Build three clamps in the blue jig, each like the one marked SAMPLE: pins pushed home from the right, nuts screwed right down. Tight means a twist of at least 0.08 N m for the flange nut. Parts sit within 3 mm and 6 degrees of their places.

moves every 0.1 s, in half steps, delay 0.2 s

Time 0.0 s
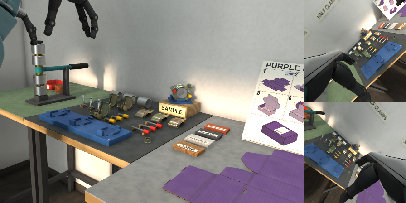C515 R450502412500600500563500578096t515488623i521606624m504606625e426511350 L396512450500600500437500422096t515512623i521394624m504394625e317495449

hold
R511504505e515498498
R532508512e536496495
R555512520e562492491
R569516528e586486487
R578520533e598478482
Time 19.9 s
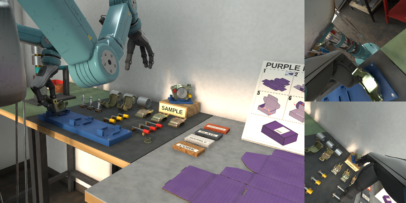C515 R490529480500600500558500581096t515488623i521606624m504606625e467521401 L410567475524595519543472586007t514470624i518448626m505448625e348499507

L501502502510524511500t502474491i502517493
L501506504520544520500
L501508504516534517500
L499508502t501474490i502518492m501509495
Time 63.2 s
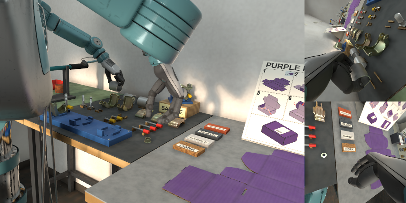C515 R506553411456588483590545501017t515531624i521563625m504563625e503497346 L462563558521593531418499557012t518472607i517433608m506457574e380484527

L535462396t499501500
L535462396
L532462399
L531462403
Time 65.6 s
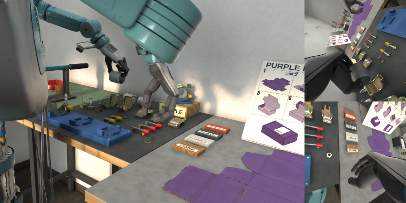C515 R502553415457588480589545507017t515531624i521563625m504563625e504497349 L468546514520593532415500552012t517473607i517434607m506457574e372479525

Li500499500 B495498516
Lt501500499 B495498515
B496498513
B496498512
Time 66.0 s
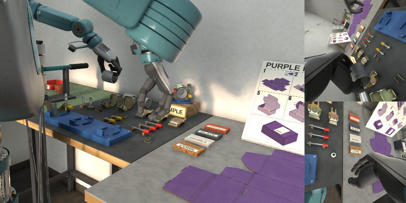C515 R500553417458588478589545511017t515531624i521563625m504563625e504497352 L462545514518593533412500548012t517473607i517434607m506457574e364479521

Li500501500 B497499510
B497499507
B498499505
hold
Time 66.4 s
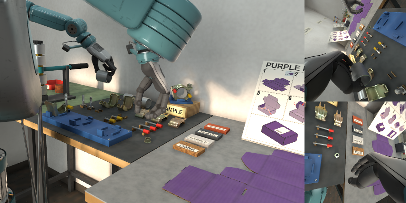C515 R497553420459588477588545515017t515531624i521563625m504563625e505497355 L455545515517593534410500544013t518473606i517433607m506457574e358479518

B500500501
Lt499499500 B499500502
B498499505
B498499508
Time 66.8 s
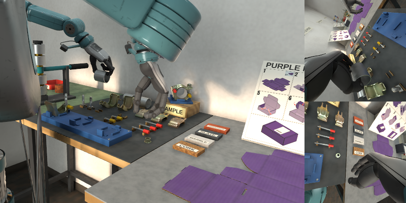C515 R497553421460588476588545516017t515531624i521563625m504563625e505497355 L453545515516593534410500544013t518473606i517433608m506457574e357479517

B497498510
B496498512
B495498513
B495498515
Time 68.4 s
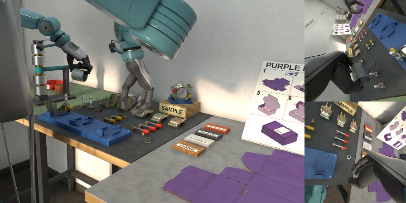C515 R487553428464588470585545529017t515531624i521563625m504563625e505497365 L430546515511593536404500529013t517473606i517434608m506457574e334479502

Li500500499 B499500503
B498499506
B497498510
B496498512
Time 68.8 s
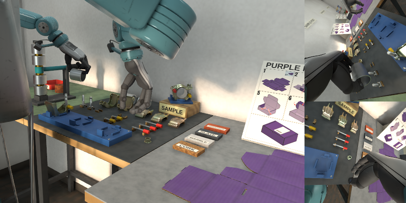C515 R486553429464588470584545530017t515531624i521563625m504563625e505497366 L428546515511593536404500528012t517473607i517434608m506457574e332479501

B497499509
hold
hold
hold
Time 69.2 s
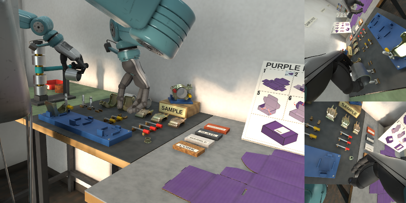C515 R484553430465588469583545532017t515531624i521563625m504563625e505497368 L423545514509593536403500525012t517473607i517433607m506457574e328479498

hold
Li500501500
hold
Lt501500499
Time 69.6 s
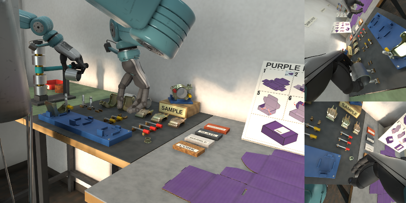C515 R484553430465588469583545532017t515531624i521563625m504563625e505497368 L423546515509593536403500525012t517473607i517433607m506457574e328479498

hold
Lt500500499
hold
hold
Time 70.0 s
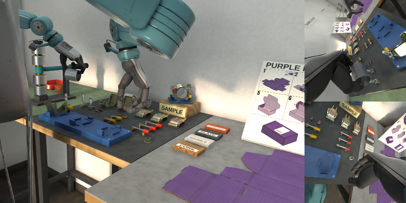C515 R484553430465588469583545532017t515531624i521563625m504563625e505497368 L423546515509593536403500525012t518473606i517434608m506457574e328479498

L495502480496506501500
L488506458491514504500t499500500
L484510436486522507500
L481512423483526508500t499500501
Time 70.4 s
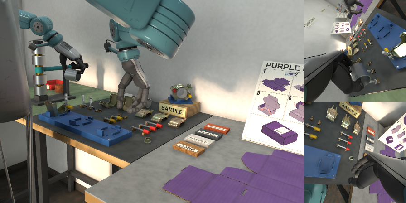C515 R484553430465588469583545532017t515531624i521563625m504563625e505497368 L423546514510593536403500526012t518473606i517434608m506457574e328479498

L480512416481528510500t500500501
L478516416481528510500
L482526427483524508500
L486536443486518505500i499500500
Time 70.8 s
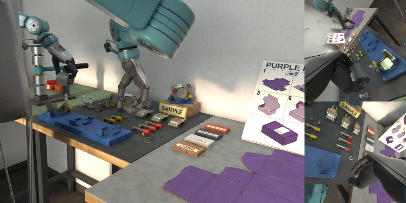C515 R484553430465588469583545532017t515531624i521563625m504563625e505497368 L420548500510596525409499541012t517473606i517434608m506457574e326478497

L492540467491510504500
L499536489
L500520500
L500506500
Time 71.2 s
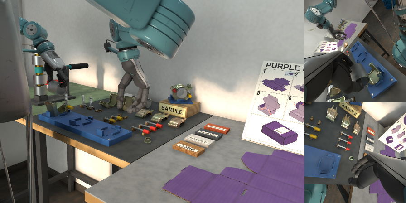C515 R484553430465588469583545532017t515531624i521563625m504563625e505497368 L416555485508599512417500555013t517473607i517433608m506457574e327481497

hold
hold
hold
Li500501500
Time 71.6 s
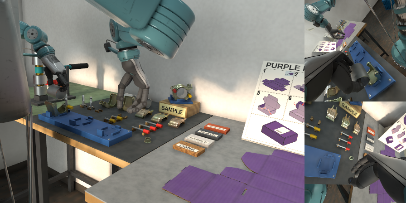C515 R484553430465588469583545532017t515531624i521563625m504563625e505497368 L416558485508599512417500555013t517473607i517433608m506457574e328482497

Lt500500499
hold
L502508499499502496500
L507530498495502488500
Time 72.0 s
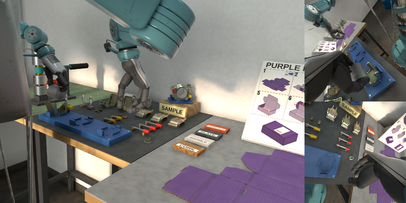C515 R484553430465588469583545532017t515531624i521563625m504563625e505497368 L416558485508599512417500555013t517473607i517433608m506457574e328482497

L507546498493502486500
L504550499
L501542498
L499530498
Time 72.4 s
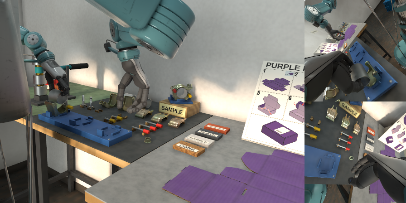C515 R484553430465588469583545532017t515531624i521563625m504563625e505497368 L417564484514599509418507556012t517473606i517434608m506457574e329485496

L499518498t500500501i500500499
hold
L498502499
hold
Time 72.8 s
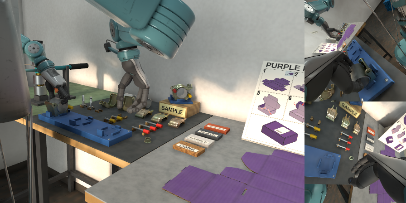C515 R484553430465588469583545532017t515531624i521563625m504563625e505497368 L417571484515598508418508556012t517473606i517434608m506457574e330489495

hold
Lt500502500i500498501
Lt499508499i499492500
Lt498512502i498487502
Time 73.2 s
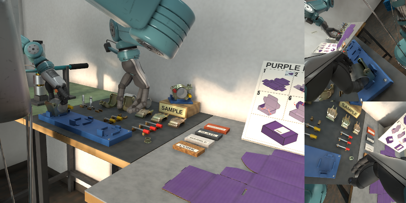C515 R484553430465588469583545532017t515531624i521563625m504563625e505497368 L417571484515598508418508556013t517473607i517433607m506457574e330489495

Lt498514509i498484510
Lt499512510i499489510
hold
Lt499503503i500498502
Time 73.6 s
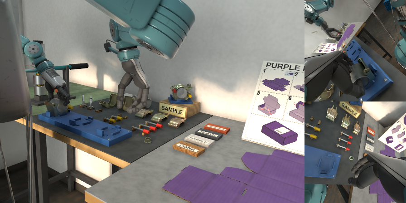C515 R484553430465588469583545532017t515531624i521563625m504563625e505497368 L417571484515598509418508556034t515486612i515418614m506457574e330489495

Lt500501502i500499501
L500498500t500501501
L500480500
L500456500
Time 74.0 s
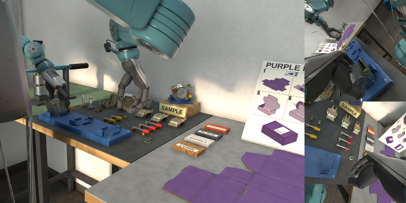C515 R484553430465588469583545532017t515531624i521563625m504563625e505497368 L417571484515598509418508556041t515492617i515414618m506457574e330489495

L500442500
L500438500
L500442500498500499500
L500452500
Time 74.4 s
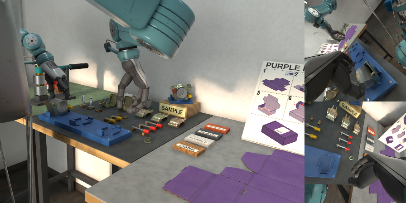C515 R484553430465588469583545532017t515531624i521563625m504563625e505497368 L417562484515598509418508556042t515492618i515414619m506457574e328485496

L501472498
hold
hold
hold
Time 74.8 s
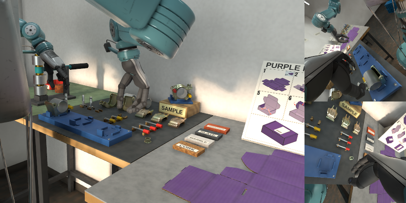C515 R484553430465588469583545532017t515531624i521563625m504563625e505497368 L417553484515598508418508556042t515492618i515414619m506457574e326480496

B501500497
L500500500 B504502485
B508503468
B511504453
B514505442
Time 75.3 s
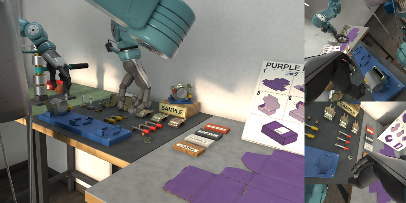C515 R486553428464588470585544530017t515531624i521563625m504563625e505497366 L421553484516598508420508559042t515492618i515414619m506457574e328480498

B515506437
B515506437
B514505443
B512504454
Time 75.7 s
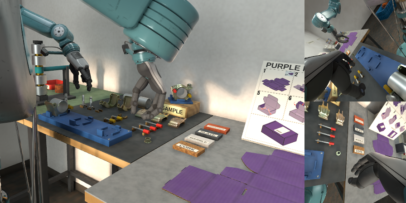C515 R495553418460588476588545516017t515531624i521563625m504563625e503497353 L439553483517599505430508571042t515492618i515414619m506457574e352480513

B508503469
B503502485
hold
hold
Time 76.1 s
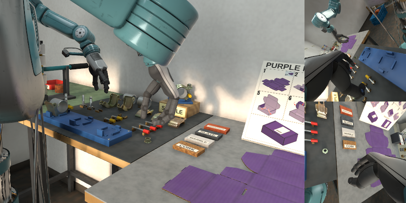C515 R503554408456588482589545503017t515531624i521563625m504563625e501497342 L457553481517599502441508580042t515492618i515414619m506457574e374480523

hold
L502500501
hold
hold
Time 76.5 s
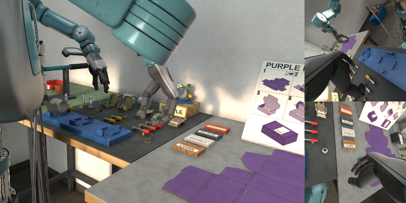C515 R502553408457588482589545503017t515531624i521563625m504563625e500497342 L457553481517598502441508580042t515492618i515414619m506457574e374480523

hold
Lt500501501i500498502m500500502
Lt501505504i502492505m499498517
Lt500513506i504489506m499479540
Lt494516504i507487504m500455545
Lt497513501i506489501m501445533
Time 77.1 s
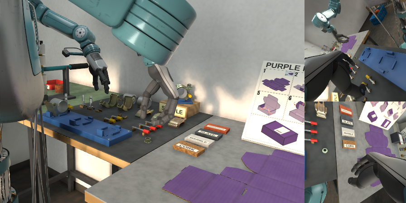C515 R502553408457588482589545503017t515531624i521563625m504563625e501497342 L457553481517598502441508580048t516496620i516408622m505457585e375480523

Lt503507500i505493500m501456512
Lt503504499m501476501
Lt502502500i501499500
Lm500496500
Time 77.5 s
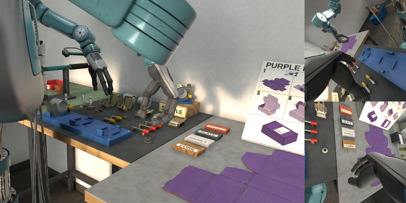C515 R502553408457588482589545503017t515531624i521563625m504563625e501497342 L457553481517598502441508580096t515511623i523394624m506400626e375480523

hold
Lt500493501i500502500m500503500
L516506510499494504500t500488502i500508501m500509500
L536514522498486508500t500486501i500512501m500512500
L557522533499480512500t500487500i500513500m500512500
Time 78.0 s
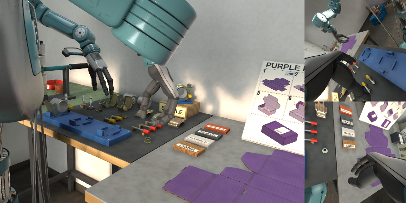C515 R502553408457588482589545503017t515531624i521563625m504563625e501497342 L457553481517598502441508580096t515511623i524395625m506394625e375480523

L571528543498476514500t500489500i500512500m500512500
L578530549498474514500t500495500i500510500m500511500
L582532552498476514500t500495500i500506500m500505500
L582532552499480510500t500498500i500501500m501500500
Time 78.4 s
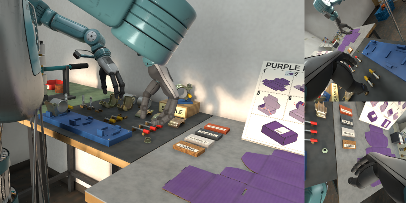C515 R502553408457588482590545503017t515531624i521563625m504563625e501497342 L467558487509600503431504572069t515494624i524410625m506409625e384486522

L580532550500486506500t500494500i500501500m500501500
L576530549499490504500t500501500m500501500
L572528548499494502500t500497500i500503500m500503500
L558524538501496502500t500501500i500501500
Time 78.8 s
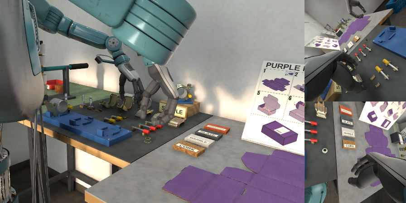C515 R502553408457588482590544503017t515531624i521563625m504563625e501497342 L484564498500600502421499561060t515490625i524416625m507414625e399493517

L542518528502496501500
L523510516
hold
hold
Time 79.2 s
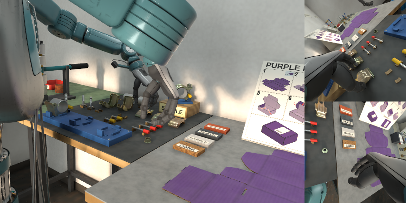C515 R502553408457588482589545503017t515531624i521563625m504563625e501497342 L497570506498600501419498558057t515489625i524417625m507416625e414497510

hold
hold
L501518502499500502500
L501534502
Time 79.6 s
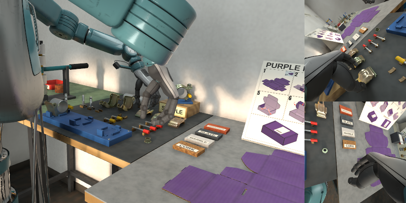C515 R502553408457588482589545503017t515531624i521563625m504563625e501497342 L498570507499600501418498558057t515489625i524417625m507417625e415497509

L502536501
L500530500
L500518500
hold
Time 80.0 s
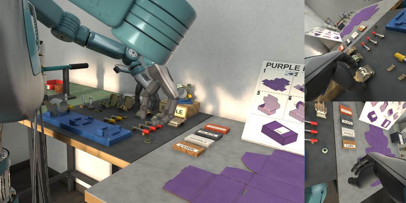C515 R502553408457588482589545503017t515531624i521563625m504563625e501497342 L498575507498600501418497558057t515489625i524417625m507417625e418499506

hold
hold
Lt500496500i500505500m500505500
hold
Lt500496500i500505500m500505500
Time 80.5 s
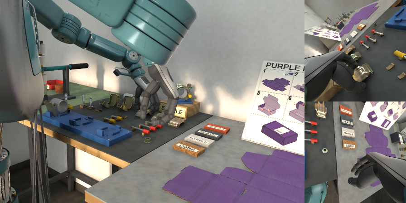C515 R502553408457588482589545503017t515531624i521563625m504563625e501497342 L498577507498600501418498558057t515489625i524417625m507417625e419500505

Lt500496500i500505500m500505500
Lt500496500i500505500m500505500
Lt500496500i500505500m500505500
Lt500496500i500505500m500505500
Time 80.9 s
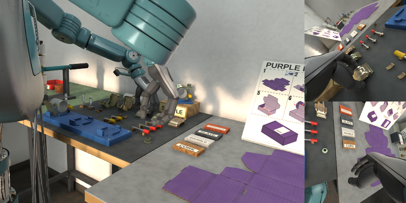C515 R502553408457588482589545503017t515531624i521563625m504563625e501497342 L498577507498600501418497558047t515485625i524423625m507423625e419500505

Lt500498500i500501500m500501500
Lt500491499i500503500m500503499
Lt501485497i499506499m500505498
L498486499t501483497i499507499m500507498e495488513
L499460498t501483497i499510498m499509498
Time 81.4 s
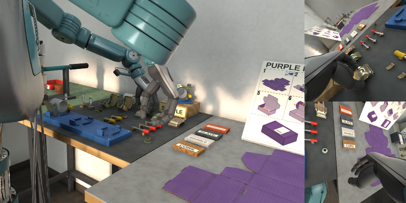C515 R502553408457588482589545503017t515531624i521563625m504563625e501497342 L498577507498600501418497558042t515484625i524426626m507426626e419500505

L494436484
L480424458
L469424436t501483497
L465426427
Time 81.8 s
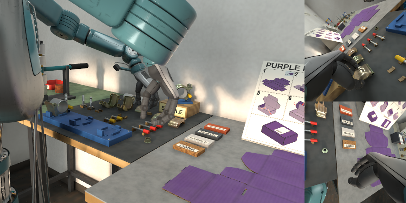C515 R502553408457588482589545503017t515531624i521563625m504563625e501497342 L498572507498600501418497558040t515482624i524427626m506427625e415496510

L466428425
L467430427
L471440437e483472516
L478456451e491478512
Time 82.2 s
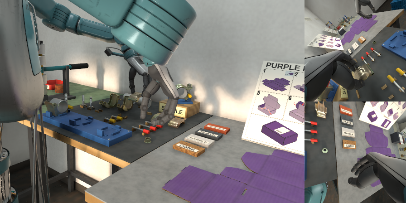C515 R502553408456588482589545503017t515531624i521563625m504563625e500497342 L491556494498600502418497558040t515482624i524427626m506427626e405489517

L487472470
L495488486
hold
L500500500
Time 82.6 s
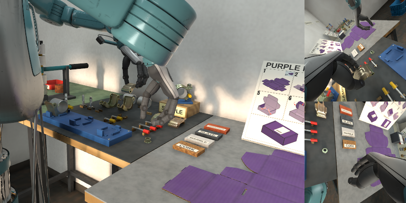C515 R502553408457588482589545503017t515531624i521563625m504563625e501498342 L486545482498600502418497558040t515482624i524427626m506427626e402485520

hold
B500500501
B499502508
B496505520
B493509535
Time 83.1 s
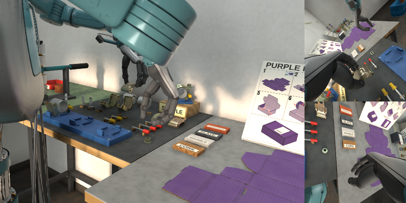C515 R502553408457588482589545503017t515531624i521563625m504563625e501498342 L485544481498600501418497558040t515482624i524427626m506427626e402485520

B491512548
B490514558
B488516565
B487517569
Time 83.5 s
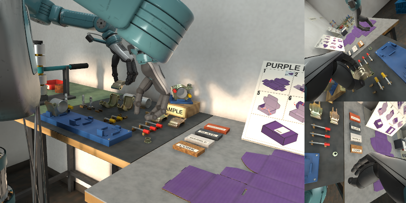C515 R496553420458588478589545512017t515531624i521563625m504563625e501498355 L472544491498600501413497549040t515482624i524427626m506427626e385485522

B487517570
B487517569
B488516564
B490514556
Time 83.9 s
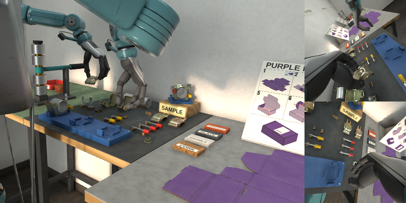C515 R479553444464588470584545530017t515531624i521563625m504563625e498498381 L441544508498600500405498530040t515482624i524427626m506427626e349485520

B492511545
B494508532
B497504519
hold
